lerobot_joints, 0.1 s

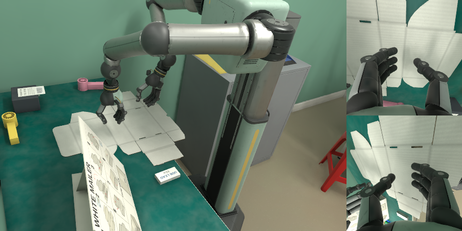R joints 59 66 -119 139 -7 -64 -82, 336 -205 884, 47 9 -88, -86 -17 -48, 36, tips 0 -30 145, 23 24 147, 0 24 147, -23 24 147. L joints 89 -7 -120 72 -61 8 2, 511 -69 892, -1 0 -100, 98 19 -1, 36, tips 0 30 145, 23 -23 147, 0 -23 147, -23 -23 147. Torso joints 838. Base. Camera 667 911 1622, -34 -75 -57, -94 33 12
{"right_j1.pos": 59.1, "right_j2.pos": 66.2, "right_j3.pos": -118.9, "right_j4.pos": 139.1, "right_j5.pos": -7.0, "right_j6.pos": -64.2, "right_j7.pos": -82.2, "right_grip.pos": 29, "right_thumb_x.pos": 0.0, "right_thumb_y.pos": -29.8, "right_thumb_z.pos": 145.2, "right_index_x.pos": 23.0, "right_index_y.pos": 23.9, "right_index_z.pos": 146.6, "right_middle_x.pos": 0.0, "right_middle_y.pos": 23.9, "right_middle_z.pos": 146.6, "right_ring_x.pos": -23.0, "right_ring_y.pos": 23.9, "right_ring_z.pos": 146.6, "left_j1.pos": 89.1, "left_j2.pos": -6.9, "left_j3.pos": -119.7, "left_j4.pos": 71.8, "left_j5.pos": -61.3, "left_j6.pos": 8.3, "left_j7.pos": 1.8, "left_grip.pos": 28, "left_thumb_x.pos": 0.0, "left_thumb_y.pos": 30.3, "left_thumb_z.pos": 145.0, "left_index_x.pos": 23.0, "left_index_y.pos": -23.3, "left_index_z.pos": 146.9, "left_middle_x.pos": 0.0, "left_middle_y.pos": -23.3, "left_middle_z.pos": 146.9, "left_ring_x.pos": -23.0, "left_ring_y.pos": -23.3, "left_ring_z.pos": 146.8, "t1.pos": 838.4, "forward.pos": 0.0, "left.pos": 0.0, "turn_left.pos": 0.0}

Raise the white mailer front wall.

{"right_j1.pos": 59.1, "right_j2.pos": 66.2, "right_j3.pos": -118.8, "right_j4.pos": 139.1, "right_j5.pos": -7.2, "right_j6.pos": -64.2, "right_j7.pos": -82.0, "right_grip.pos": 27, "right_thumb_x.pos": 0.0, "right_thumb_y.pos": -27.8, "right_thumb_z.pos": 145.0, "right_index_x.pos": 23.0, "right_index_y.pos": 22.2, "right_index_z.pos": 146.1, "right_middle_x.pos": 0.0, "right_middle_y.pos": 22.2, "right_middle_z.pos": 146.1, "right_ring_x.pos": -23.0, "right_ring_y.pos": 22.2, "right_ring_z.pos": 146.1, "left_j1.pos": 89.2, "left_j2.pos": -6.7, "left_j3.pos": -119.6, "left_j4.pos": 72.1, "left_j5.pos": -61.3, "left_j6.pos": 8.3, "left_j7.pos": 1.9, "left_grip.pos": 25, "left_thumb_x.pos": 0.0, "left_thumb_y.pos": 27.0, "left_thumb_z.pos": 144.9, "left_index_x.pos": 23.0, "left_index_y.pos": -22.5, "left_index_z.pos": 146.9, "left_middle_x.pos": 0.0, "left_middle_y.pos": -22.5, "left_middle_z.pos": 146.9, "left_ring_x.pos": -23.0, "left_ring_y.pos": -22.5, "left_ring_z.pos": 146.9, "t1.pos": 838.4, "forward.pos": 0.1, "left.pos": -0.1, "turn_left.pos": 0.0}
